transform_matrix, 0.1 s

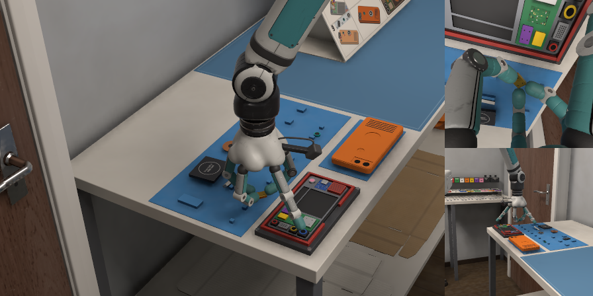R 512 298 40, 2 -2 -100, 49 87 0, 17, tips 0 -17 133, 108 -36 133, 10 13 133, -10 13 132, -110 -35 132. Base. Camera -211 1068 874, 60 -57 -57, -72 -69 -6
matrix: -0.869 0.495 0.023 0.512 0.495 0.869 -0.016 0.298 -0.028 -0.003 -1.000 0.040; gripper: 0.017; thumb: 0.000 -0.017 0.133; index: 0.108 -0.036 0.133; middle: 0.010 0.013 0.133; ring: -0.010 0.013 0.132; little: -0.110 -0.035 0.132
base: 0.000 0.000 0.000

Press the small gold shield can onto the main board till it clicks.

matrix: -0.995 0.099 0.010 0.468 0.099 0.995 -0.003 0.291 -0.011 -0.002 -1.000 0.040; gripper: 0.015; thumb: 0.000 -0.016 0.132; index: 0.109 -0.036 0.133; middle: 0.009 0.013 0.131; ring: -0.009 0.012 0.131; little: -0.109 -0.035 0.133
